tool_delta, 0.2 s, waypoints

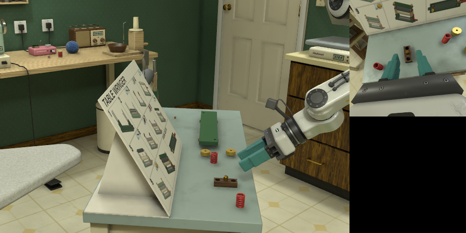R 185 446 983, -80 59 7, 9 -1 100, 42. Base. Camera 517, 1 32 95, 100 -2 0

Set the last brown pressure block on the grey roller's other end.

R495497498500500500500 B500500500
